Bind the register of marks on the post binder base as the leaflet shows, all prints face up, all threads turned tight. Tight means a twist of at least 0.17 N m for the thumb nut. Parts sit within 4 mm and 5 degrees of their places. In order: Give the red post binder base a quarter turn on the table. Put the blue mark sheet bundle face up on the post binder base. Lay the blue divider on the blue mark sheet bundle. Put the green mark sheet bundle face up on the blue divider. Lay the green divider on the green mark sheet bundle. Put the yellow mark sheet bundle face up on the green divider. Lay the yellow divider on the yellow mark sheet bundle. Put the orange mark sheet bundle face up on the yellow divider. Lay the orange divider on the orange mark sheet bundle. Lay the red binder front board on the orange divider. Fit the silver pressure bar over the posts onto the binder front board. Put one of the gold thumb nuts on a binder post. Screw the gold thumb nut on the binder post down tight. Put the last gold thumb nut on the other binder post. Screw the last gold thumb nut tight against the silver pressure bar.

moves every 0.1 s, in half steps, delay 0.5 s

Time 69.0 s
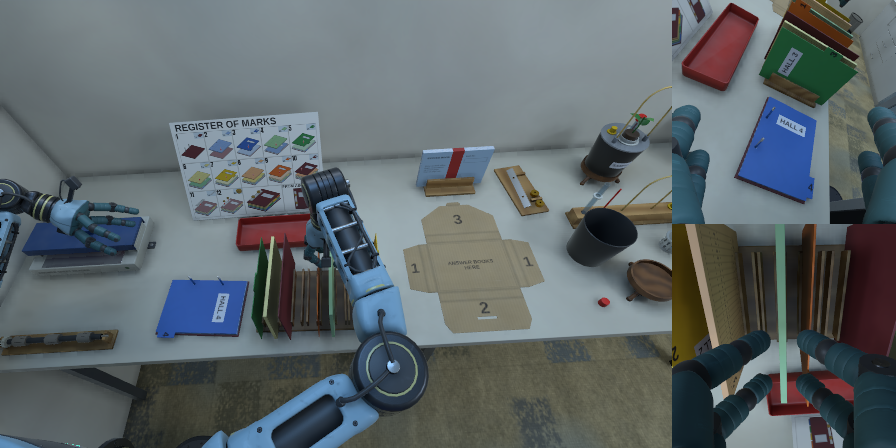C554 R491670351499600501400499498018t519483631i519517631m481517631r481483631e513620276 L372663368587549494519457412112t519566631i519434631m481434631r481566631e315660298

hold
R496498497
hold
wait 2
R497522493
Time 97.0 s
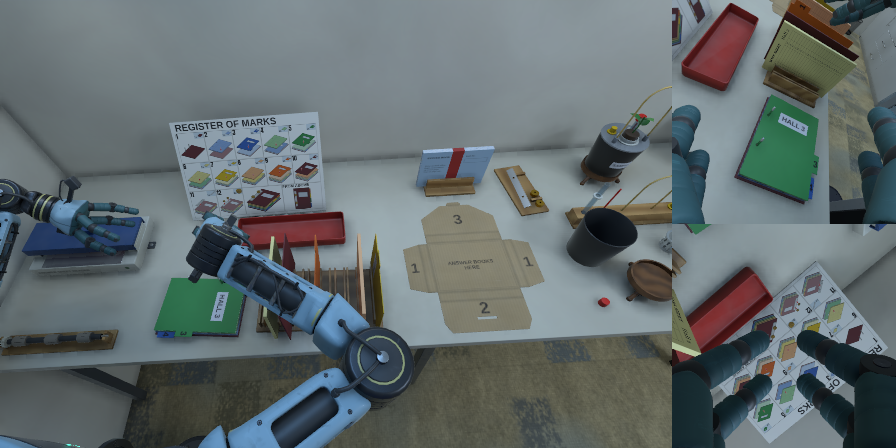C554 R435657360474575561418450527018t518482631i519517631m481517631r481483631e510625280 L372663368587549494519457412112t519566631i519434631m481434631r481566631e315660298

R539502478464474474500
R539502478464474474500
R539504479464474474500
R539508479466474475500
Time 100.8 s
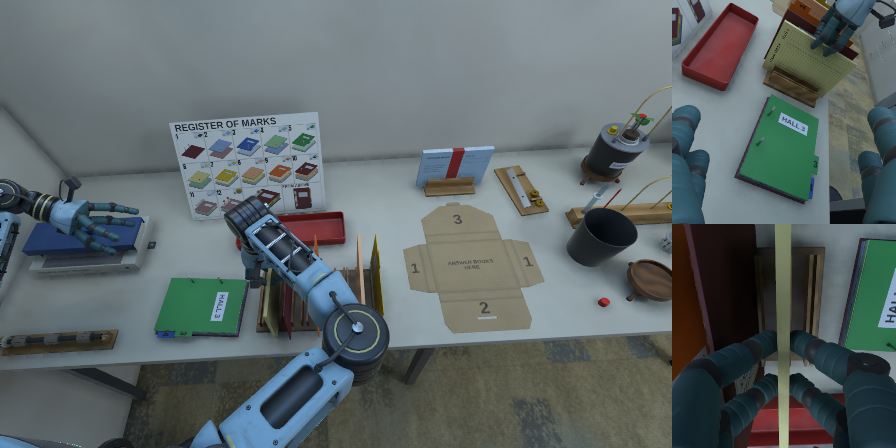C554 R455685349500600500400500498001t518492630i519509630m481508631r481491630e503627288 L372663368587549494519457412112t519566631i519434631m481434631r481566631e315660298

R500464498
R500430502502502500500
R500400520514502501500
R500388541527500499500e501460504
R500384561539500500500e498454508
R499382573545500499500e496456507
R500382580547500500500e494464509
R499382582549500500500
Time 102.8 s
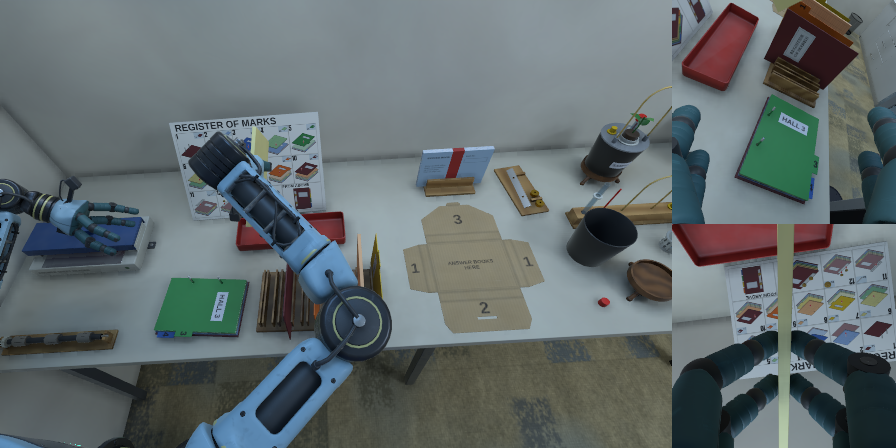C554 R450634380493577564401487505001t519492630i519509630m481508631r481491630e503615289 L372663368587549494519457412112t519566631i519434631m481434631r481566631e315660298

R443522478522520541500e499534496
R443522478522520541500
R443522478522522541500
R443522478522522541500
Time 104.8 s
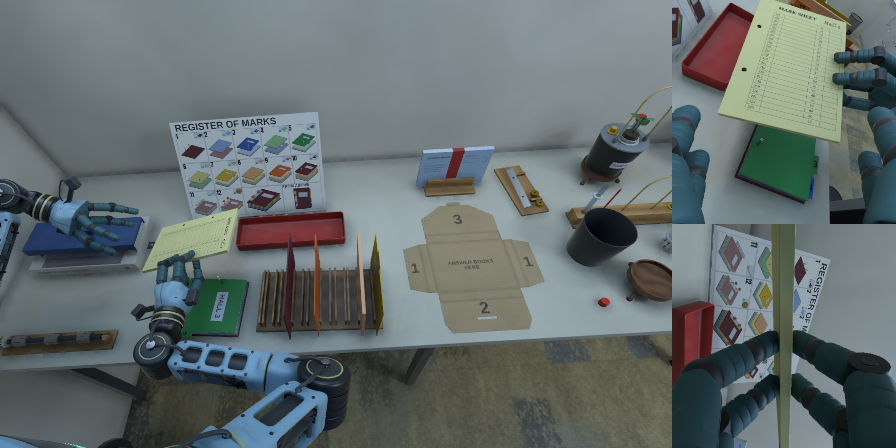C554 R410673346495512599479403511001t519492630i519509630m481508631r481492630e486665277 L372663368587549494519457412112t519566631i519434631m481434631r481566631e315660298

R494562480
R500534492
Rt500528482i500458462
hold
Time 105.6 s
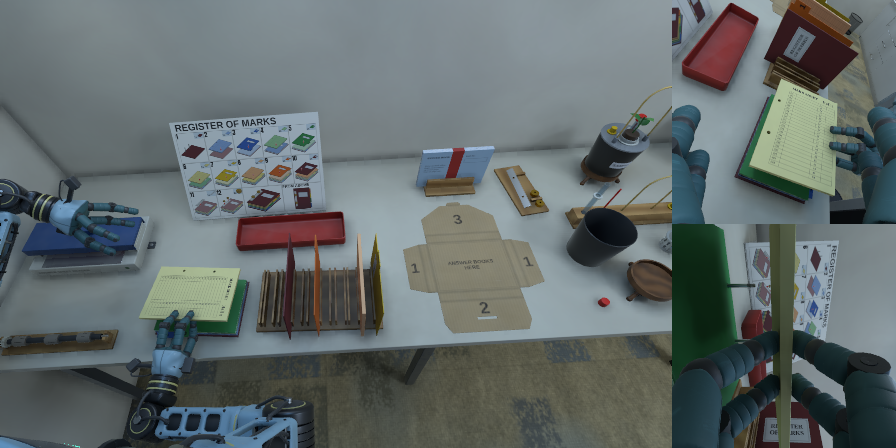C554 R404700329505501600500400501001t519492630i519509630m481508631r481492630e474677267 L372663368587549494519457412112t519566631i519434631m481434631r481566631e315660298

R502518498
R500518498
R500516498
R500514498
R500514498
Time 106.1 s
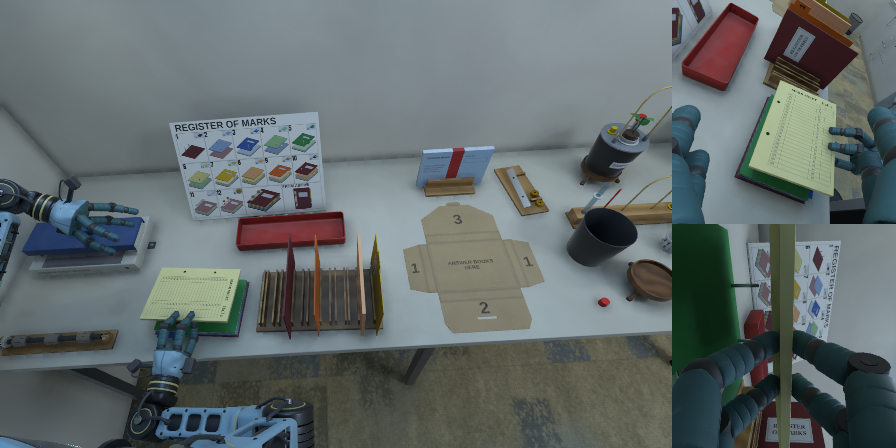C554 R404700329505501600500400501001t519492630i519509630m481508631r481492630e474677266 L372663368587549494519457412112t519566631i519434631m481434631r481566631e315660298

R500514498500500500500
R500514498490500500500t500527483i500458461m500456461
R500514498477500501500
R502514498469500502500
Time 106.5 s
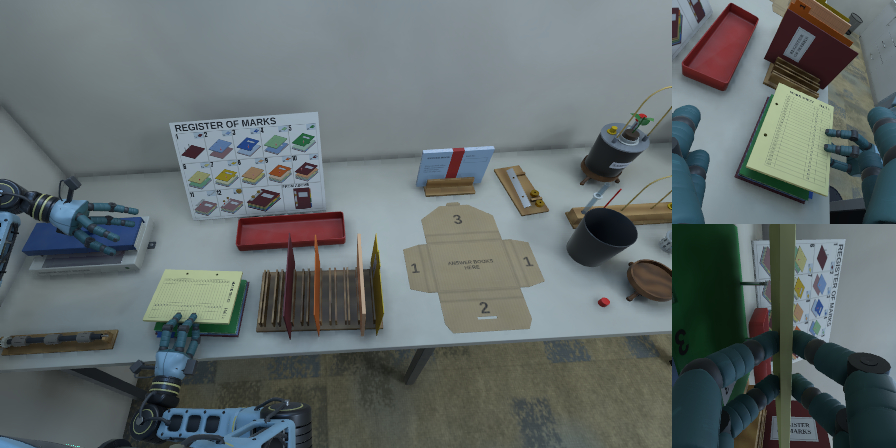C554 R404703329506501600499400501001t519492630i519509630m481508631r481492630e473677266 L371663368587549494519457412112t519566631i519434631m481434631r481566631e315660298

R500514498465500503500e514494503
R501516496463500502500
R501514496465500503500
R501510496473500503500
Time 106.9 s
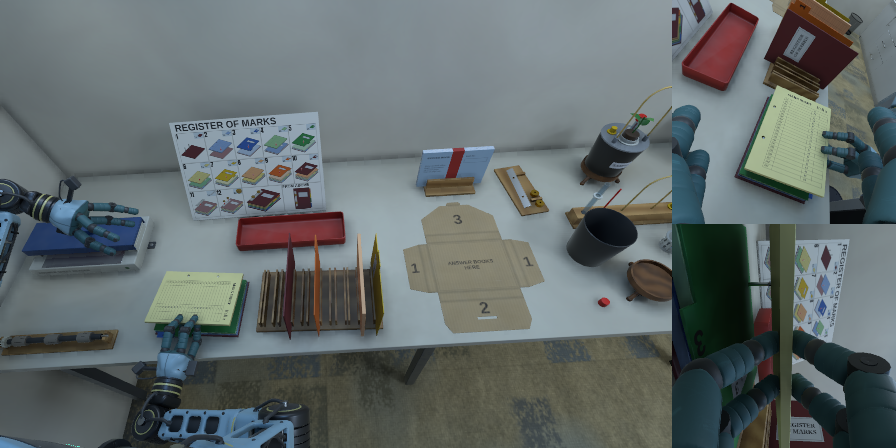C554 R404706329506504600499400504001t519492630i519509630m481508631r481492630e473678265 L371663368587549494519457412112t519566631i519434631m481434631r481566631e315660298

hold
Rt500529482i500460463m500458462r500542462
hold
hold
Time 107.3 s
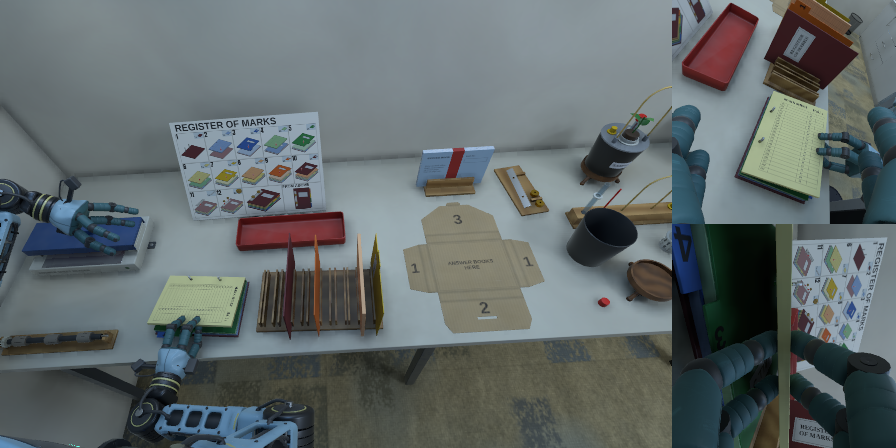C554 R404709329506523597500403523001t519491630i519508630m481508631r481491630e475677265 L372663368587549494519457412112t519566631i519434631m481434631r481566631e315660298

Rt500523487i500467475m500466475r500535474
R500498498t500508497i500487494m500487494r500514494
R500496498t500499500i500501500m500501500r500499500
R500494498t500497500i500503500m500503500r500497500
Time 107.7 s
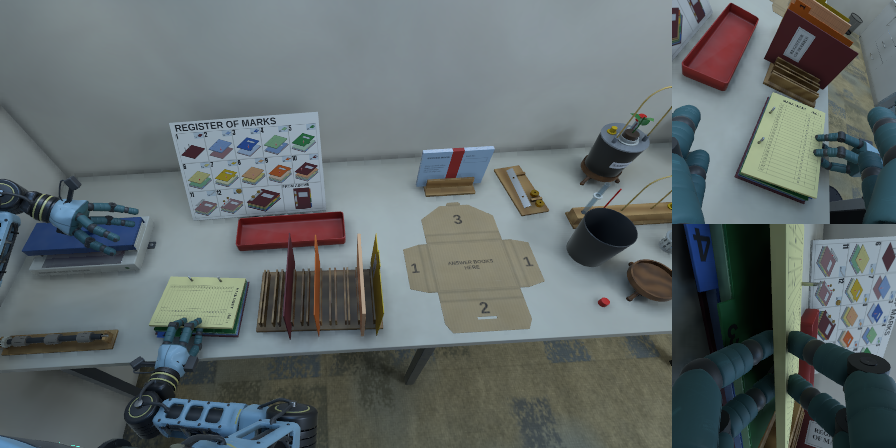C554 R404710329505532595501405532001t519491631i519507629m481507630r481490631e475677265 L372663368587549494519457412112t519566631i519434631m481434631r481566631e315660298

R500494498t500496499i500505500m500505500r500496499
R501494496t500495499i500508500m500509500r500495499
R500494480t500495499i500506501r500495499
R500492461t500496500m500505500
R498476449506500499500i500502501r500498500
R498452449513500499500t500499500i500500501m500499500r500500499
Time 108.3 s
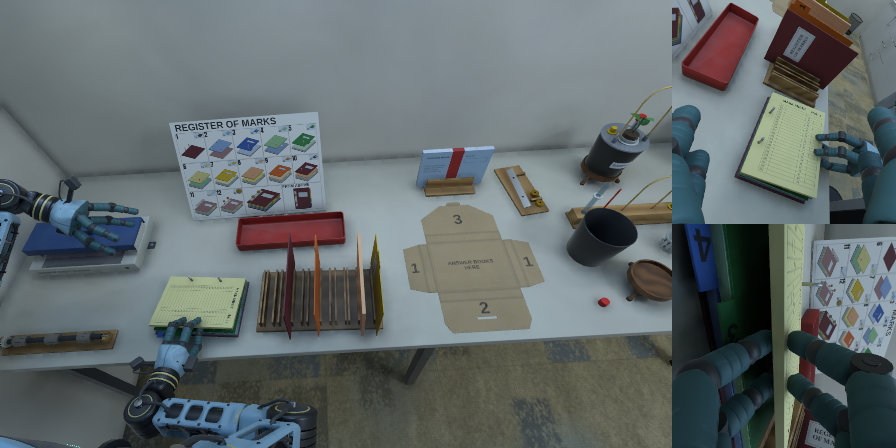C554 R404710329505532594501405532008t519487631i519510630m481510631r481486632e475677265 L372663368587549494519457412112t519566631i519434631m481434631r481566631e315660298

R501418467519498498500t500505499i500493498m500492498r500508498e512496502
R506394493523496497500t500507498i500490497m500489497r500511497e517486518
R512384531520492490500t500501500i500502500m500501500r500501501e527474536
R520390561514488482500t500498501e537464547
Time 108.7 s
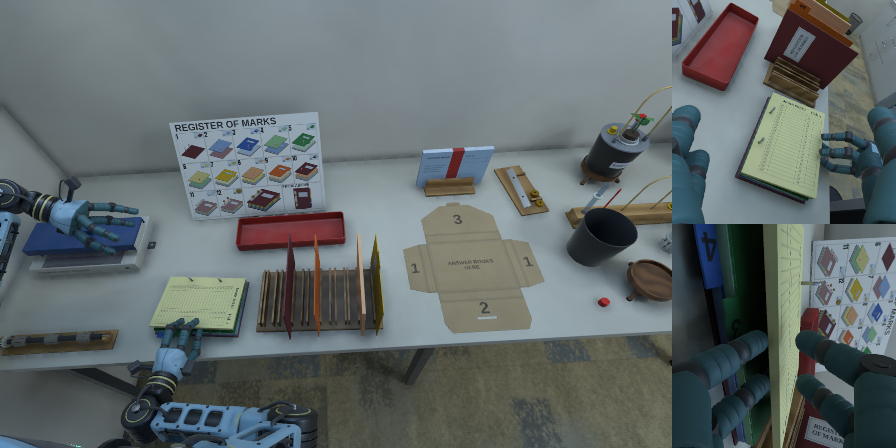C554 R404708324505532595501405532019t519481631i519516631m481517631r481481631e476677263 L372663368587549494519457412112t519566631i519434631m481434631r481566631e315660298

R527400587507484477500m500507502e544454554
R530408600501482474500e548446555
R531412607499482473500e548438555
R531414607497480473500e546432554
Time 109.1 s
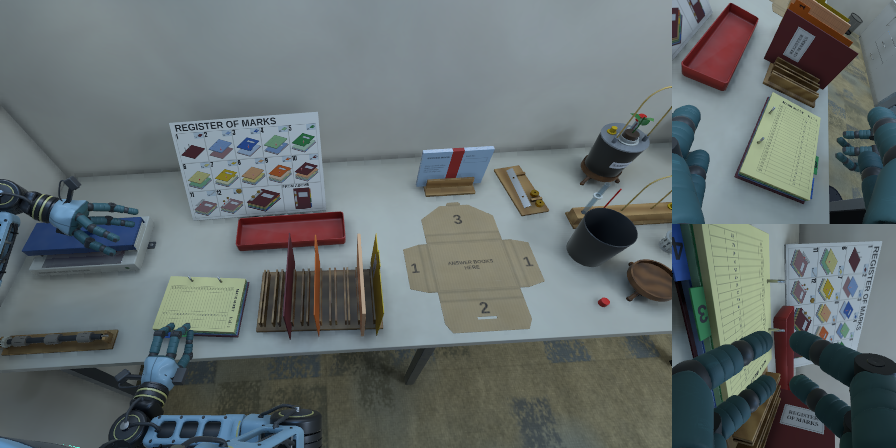C554 R405694322504522598498402522008t519486630i519510629m481510629r481488629e479676265 L371663368587549494519457412112t519566631i519434631m481434631r481566631e315660298

R533416607495480473500
R535418607494480472500
R544420603492478472500
R556424593488476471500
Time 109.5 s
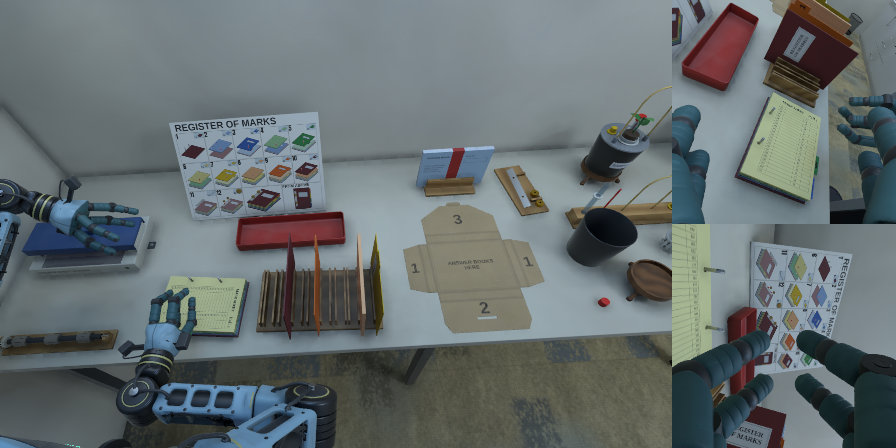C554 R409678337497520598483403519018t519483631i519517631m481516631r481484631e486668274 L372663368587549494519457412112t519566631i519434631m481434631r481566631e315660298

R574436575484472470500e571400504
R587448551477472471500e579396484
R599466525473472472500e584396460
R607478504471472474500
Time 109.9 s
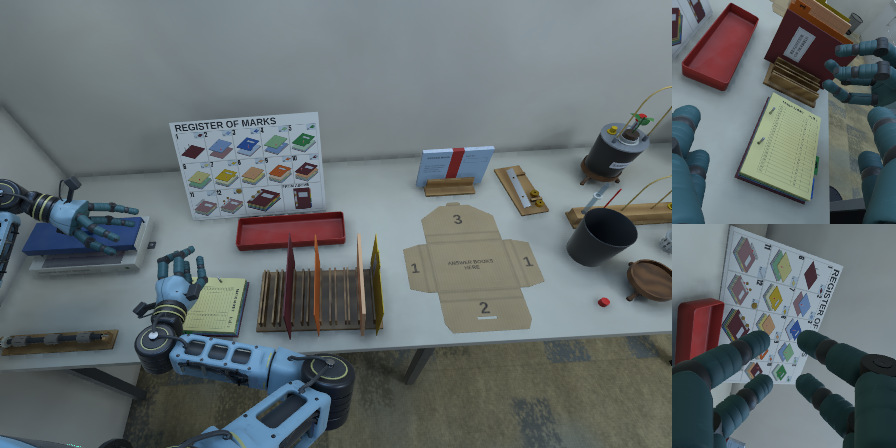C554 R414665355490524597465408519018t519483631i519517631m481517631r481483631e493656281 L372663368587549494519457412112t519566631i519434631m481434631r481566631e315660298

R611490488468472475500
R612496480466472477500
R613500478466474477500
R613500478466474477500
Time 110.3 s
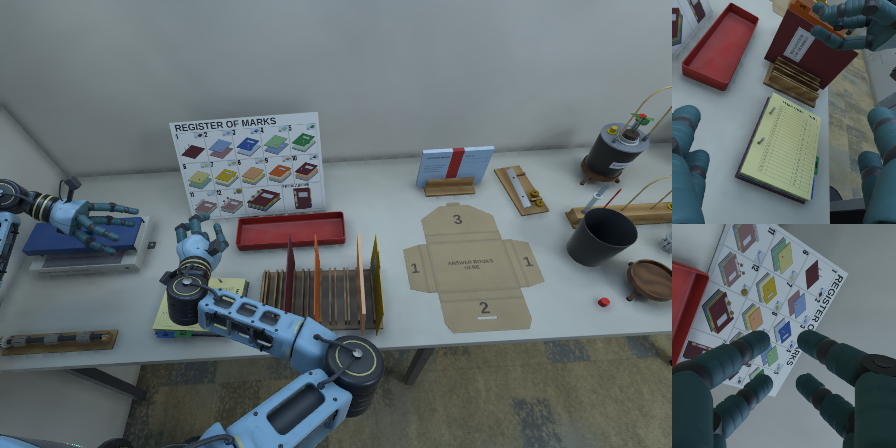C554 R426657366481537591447418522018t519483631i519517631m481517631r481483631e505640280 L372663368587549494519457412112t519566631i519434631m481434631r481566631e315660298

R611502478466474477500
R611502478464472476500
R611502476464472476500
R609502476464472476500
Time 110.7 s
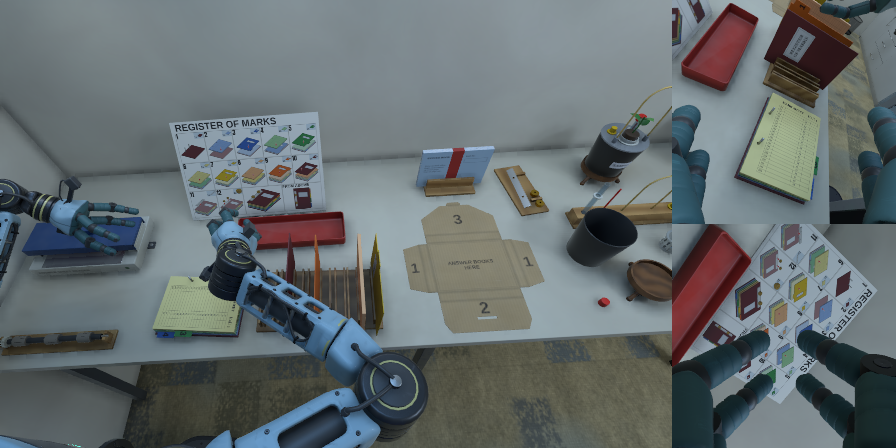C554 R445656364474555579432431526018t519483631i519517631m481517631r481483631e515626269 L372663368587549494519457412112t519566631i519434631m481434631r481566631e315660298

R609502476464472476500
R607504475464472476500
R609504478464472474500
R609506478464472474500
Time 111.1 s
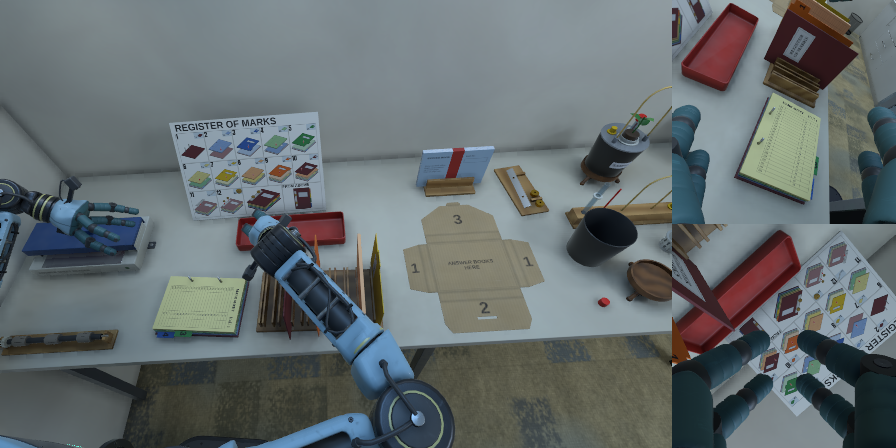C554 R463657361472572563420446526018t519483631i519517631m481517631r481483631e519620261 L372663368587549494519457412112t519566631i519434631m481434631r481566631e315660298

R609506478464472474500
R607506475463472474500
R607506475463472474500
R607508475463474474500e483490552
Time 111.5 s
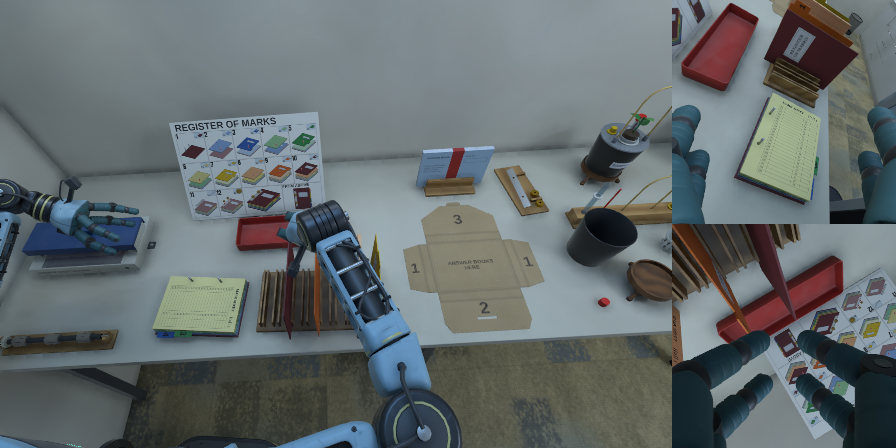C554 R482658357475586544410462521018t519483631i519517631m481517631r481483631e519619260 L372663368587549494519457412112t519566631i519434631m481434631r481566631e315660298

R607514477465474472500
R601526478467474473500
R577554481474480478500
R548576487480488486500
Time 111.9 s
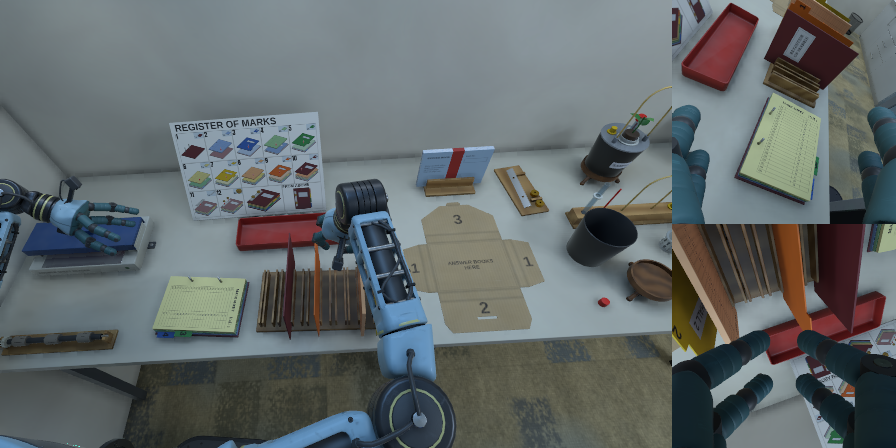C554 R500658354482595524403478512018t519483631i519517631m481517631r481483631e518619265 L372663368587549494519457412112t519566631i519434631m481434631r481566631e315660298

R522568492
R507542495495498495500
hold
hold
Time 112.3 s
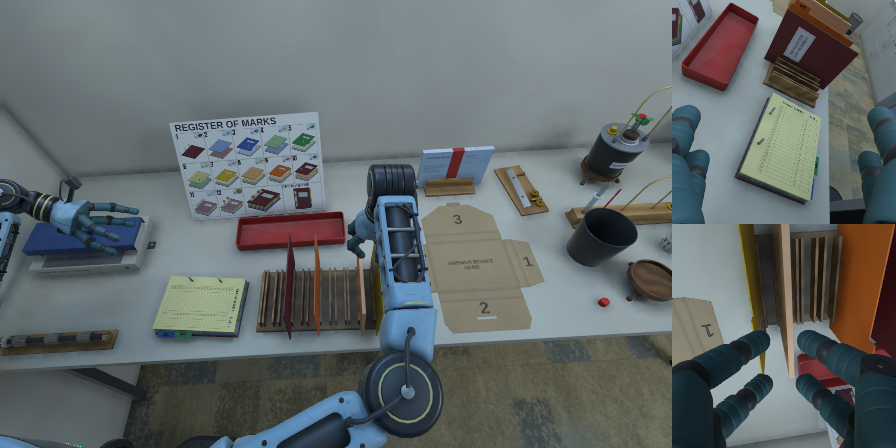C554 R517662351492600505400492500018t519483631i519517631m481517631r481483631e515618272 L372663368587549494519457412112t519566631i519434631m481434631r481566631e315660298

hold
hold
hold
R496498497
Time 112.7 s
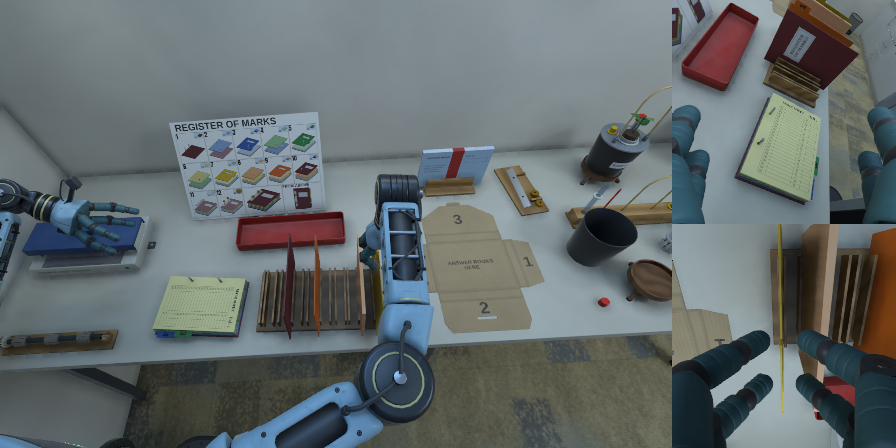C554 R520671350495600500400495498018t519483631i519517631m481517631r481483631e514620273 L372663368587549494519457412112t519566631i519434631m481434631r481566631e315660298

R495498497
hold
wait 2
R500522498
R503546496500500502500
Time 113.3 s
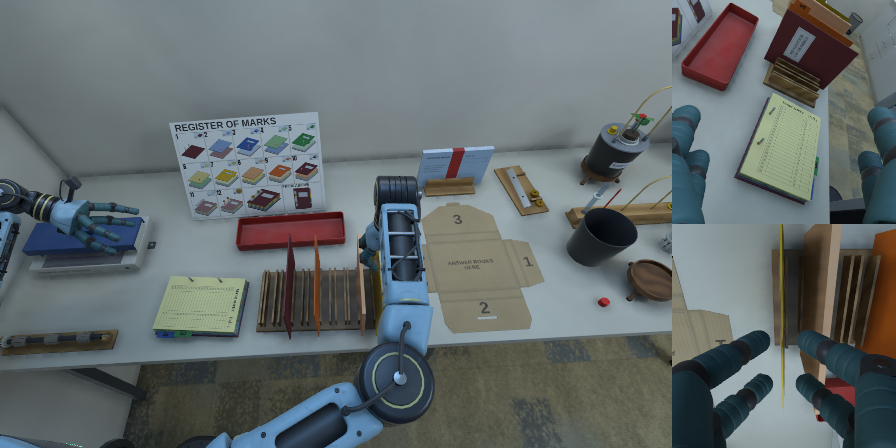C554 R520671350496600500400496498018t519483631i519517631m481517631r481483631e514620273 L372663368587549494519457412112t519566631i519434631m481434631r481566631e315660298

R503558496
R500558498
R498548498
R496542497
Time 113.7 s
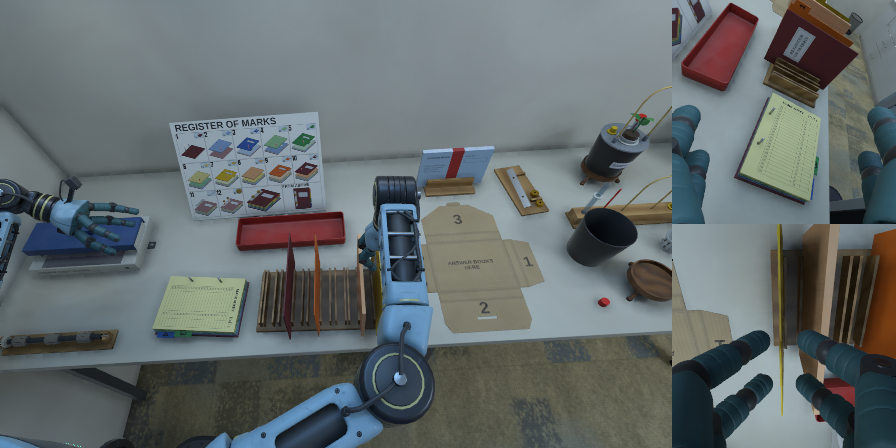C554 R520672350496600500400496498018t519483631i519517631m481517631r481483631e514620273 L372663368587549494519457412112t519566631i519434631m481434631r481566631e315660298

R496526499
hold
hold
Rt500505500i500496500m500495500r500505500
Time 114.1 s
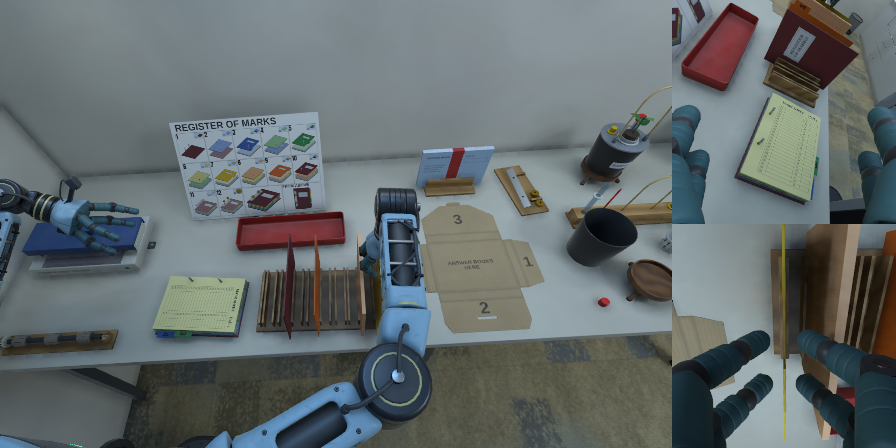C554 R520681350495600500400495498018t519483631i519517631m481517631r481483631e514623274 L372663368587549494519457412112t519566631i519434631m481434631r481566631e315660298

hold
Rt500505500i500496500m500495500r500505500
Rt500505500i500496500m500495500r500505500
Rt500505500i500496500m500495500r500505500
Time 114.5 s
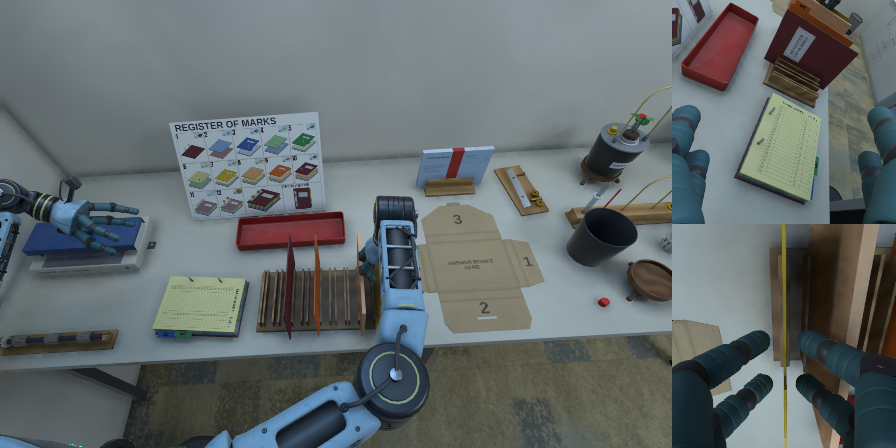C554 R520685350495600500400495498018t519483631i519517631m481517631r481483631e513624274 L372663368587549494519457412112t519566631i519434631m481434631r481566631e315660298

Rt500505500i500496500m500495500r500505500
Rt500505500i500496500m500495500r500505500
Rt500504500i500496500m500499500r500504500
Rt500499500i500496501r500501500
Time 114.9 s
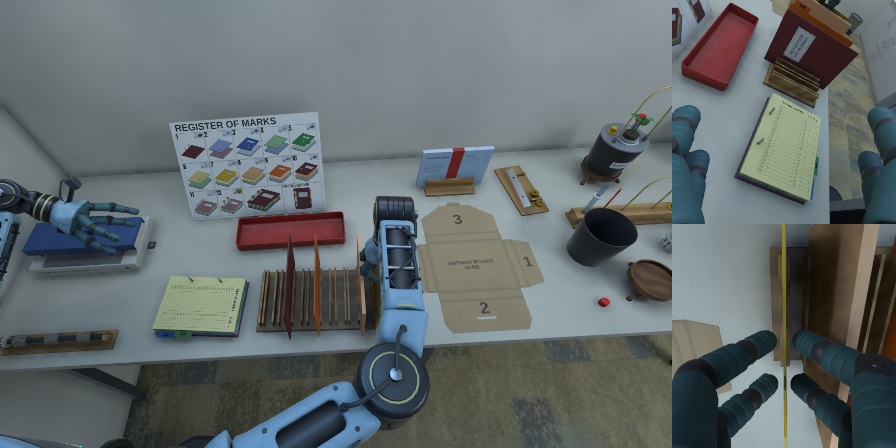C554 R520685350495600500400495498008t519489631i519513631m481512631r481489631e513624274 L372663368587549494519457412112t519566631i519434631m481434631r481566631e315660298

Rt500506497i500491496m500489495r500510495
Rt500518489i500474484m500470482r500527483
Rt500529480i500462468m500459467r500540466
Rt500530477i500460463m500457461r500542461
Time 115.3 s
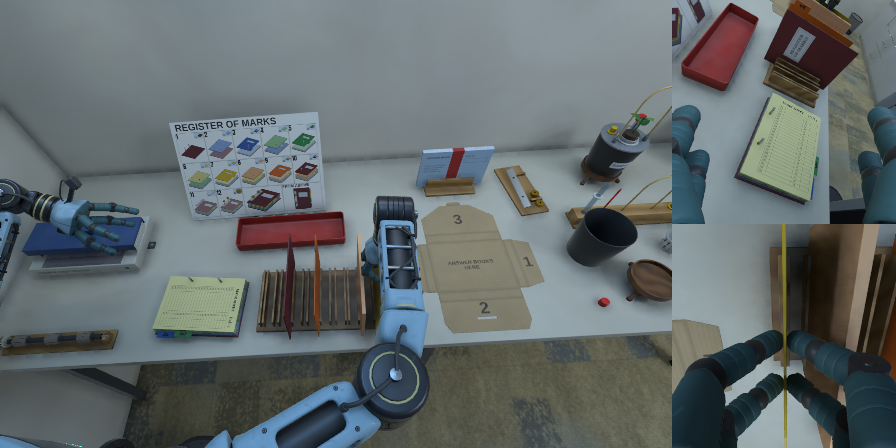C554 R520685350495600500400495498000t519493632i519509631m481509632r481493632e513624274 L372663368587549494519457412112t519566631i519434631m481434631r481566631e315660298

Rt500529478i500460464
Rt500529479m500458462
Rr500541462
hold
hold
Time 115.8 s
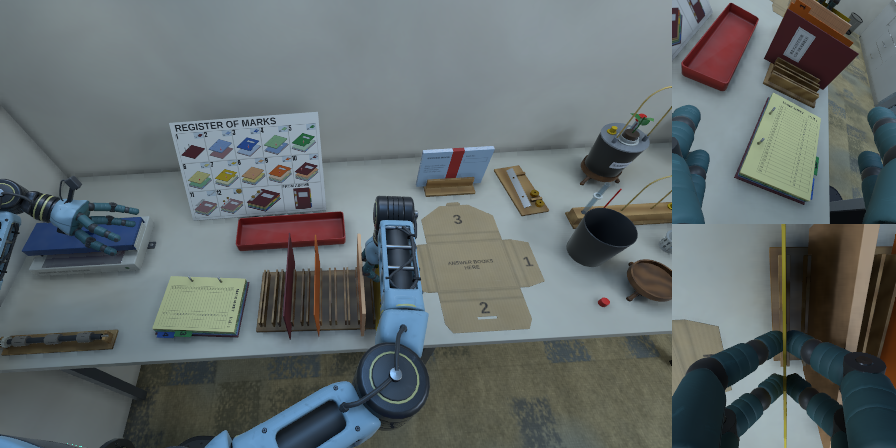C554 R520685350495600500400495498000t519495630i519506630m481506631r481495631e513624274 L372663368587549494519457412112t519566631i519434631m481434631r481566631e315660298

R499466496
R500432500502500500500
R500402518513500499500
R500390541525502497500e501468506
R498386561535502497500
R498386571544502497500
R497388575546500497500
R496388577548500496500
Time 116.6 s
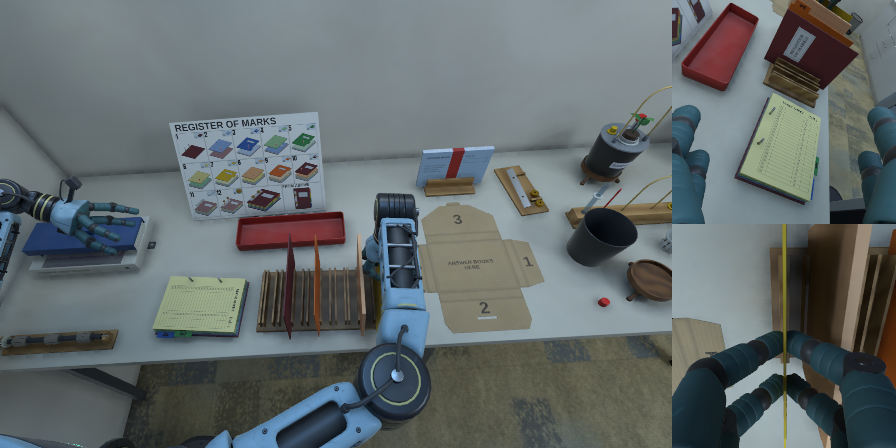C554 R520679351495600501400495498000t519495630i519506630m481506631r481495631e514622273 L372663368587549494519457412112t519566631i519434631m481434631r481566631e315660298

R496388579548502496500
R492390578547502498500
R481396572547504502500
R461410559546508505500
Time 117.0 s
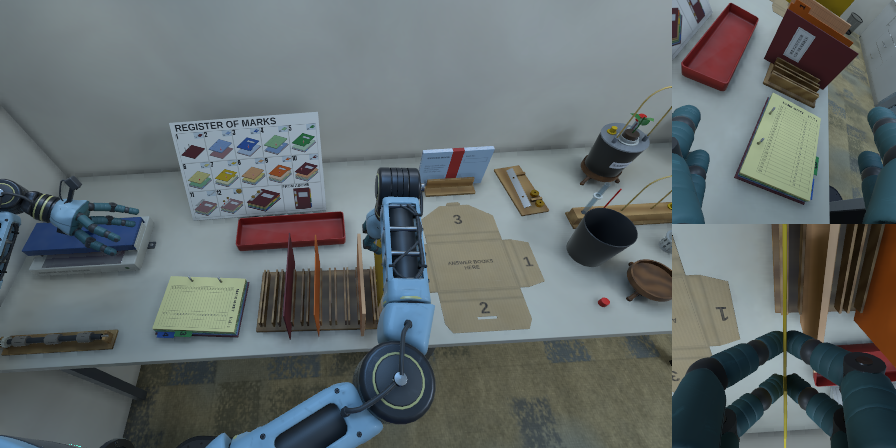C554 R520661361496598520400496498000t519495630i519506630m481506631r481495631e514617274 L372663368587549494519457412112t519566631i519434631m481434631r481566631e315660298

R427444536540514514500e510502484
R398478511534518525500e519510465
R373502492526518534500e521512457
R365516482523518537500t500528480i500460463
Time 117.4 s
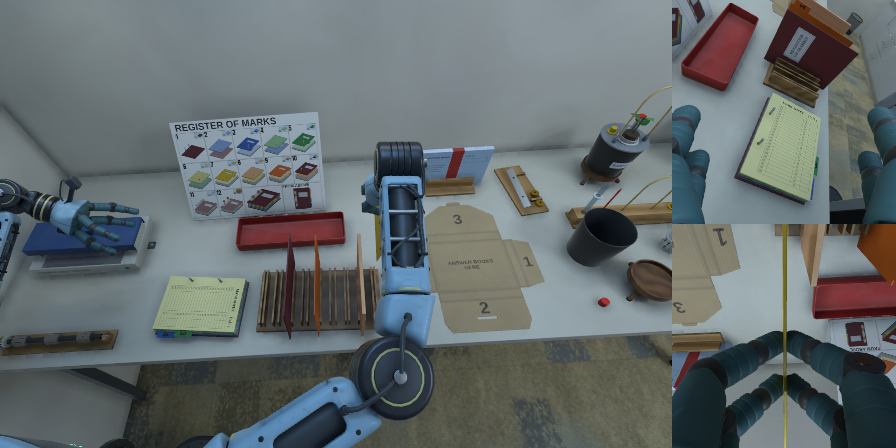C554 R520643374498589545400498498000t519495630i519506630m481506631r481495631e512615277 L372663368587549494519457412112t519566631i519434631m481434631r481566631e315660298

R359522479521518539500
R360522477521520539500
R358522477521520539500
R358524477521518539500
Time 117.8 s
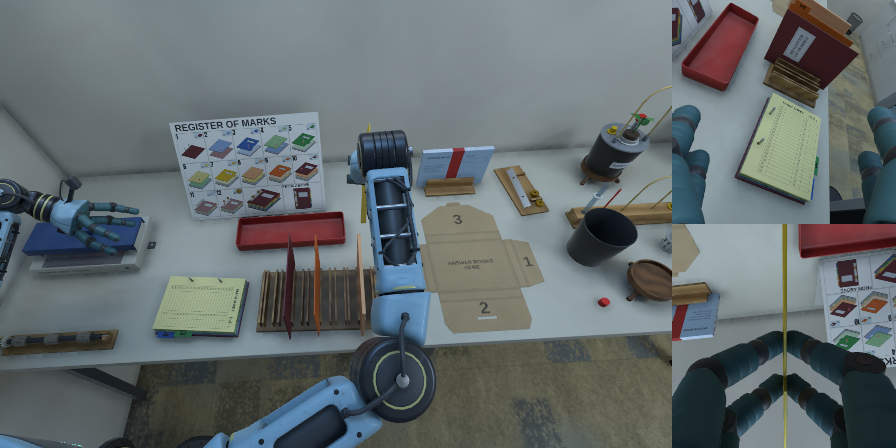C554 R508634381495577563401489505000t519495630i519506630m481506631r481495631e515615272 L372663368587549494519457412112t519566631i519434631m481434631r481566631e315660298

R358524477520518541500
R357524479520518541500
R359522479521518539500
R359522479521518539500
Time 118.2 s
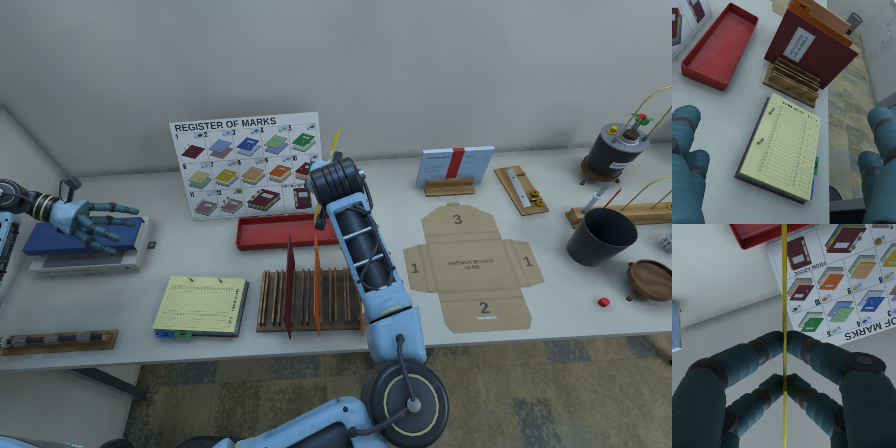C554 R486637378488567573406468514000t519495630i519506630m481506631r481495631e517618267 L372663368587549494519457412112t519566631i519434631m481434631r481566631e315660298

R359522479521518539500
R359522479521520539500e456554564
R362524477522520539500
R365528472522520539500
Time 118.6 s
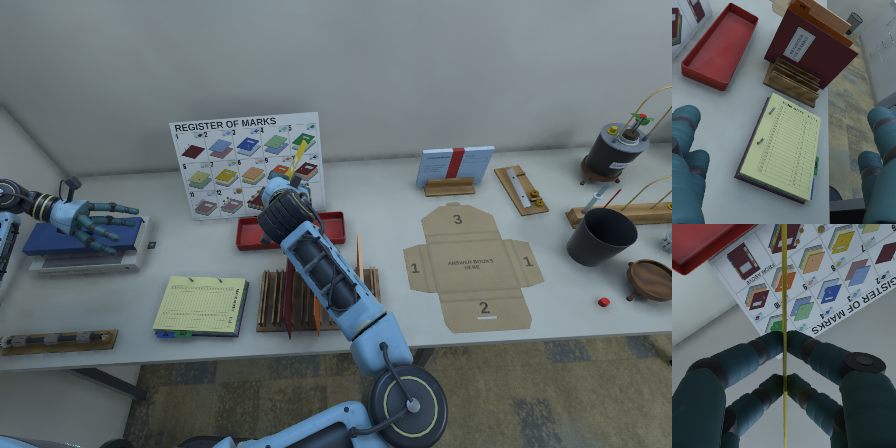C554 R463641375483555582417447519000t519495630i519506630m481506631r481495631e516622269 L372663368587549494519457412112t519566631i519434631m481434631r481566631e315660298

R374542459522520541500
R386554448520522541500
R406570433521522539500
R424582423519522537500e434598494
